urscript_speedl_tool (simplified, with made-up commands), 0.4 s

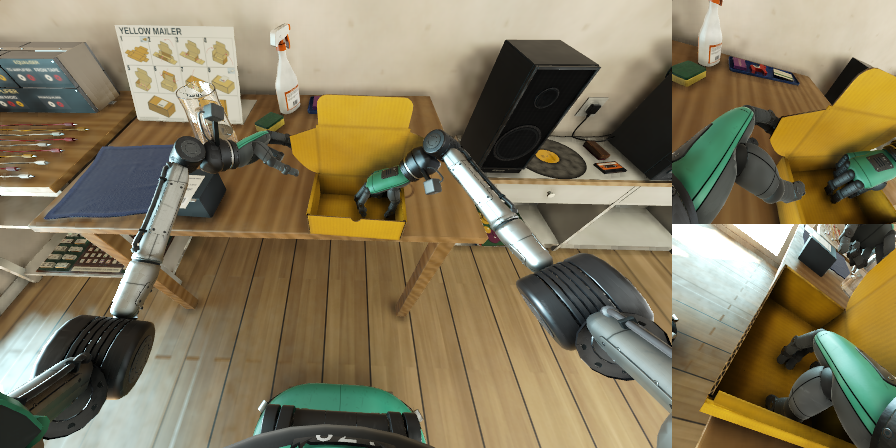R 101 493 423, -3 100 -7, -99 -2 17, 45, tips 16 18 124, 24 77 125, 6 78 126, -10 40 66, -21 39 60. L -98 366 478, 86 50 -3, -4 0 -100, 68, tips 15 -5 124, 23 -88 126, 7 -88 125, -10 -40 66, -22 -39 60. Base. Head 3 43. Camera 1261, -1 79 61, 100 1 0

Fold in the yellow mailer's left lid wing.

right: speedl(in_tool([0.000, 0.001, 0.001, 0.00, 0.00, 0.00]), a=5)
right: rq_move(116)
right: set_thumb([-0.003, -0.004, 0.000])
right: set_index([0.000, 0.000, 0.000])
right: set_middle([0.001, -0.003, 0.001])
right: set_ring([0.000, 0.000, 0.000])
right: set_little([0.000, 0.000, 0.000])
left: speedl(in_tool([0.053, 0.104, 0.084, 0.43, 0.01, -0.26]), a=5)
left: rq_move(75)
left: set_thumb([0.000, 0.000, 0.000])
left: set_index([0.000, 0.000, 0.000])
left: set_middle([0.000, 0.000, 0.000])
left: set_ring([0.000, 0.000, 0.000])
left: set_little([0.000, 0.000, 0.000])
set_base([0.000, 0.000, 0.000])
set_head([0.00, 0.00])
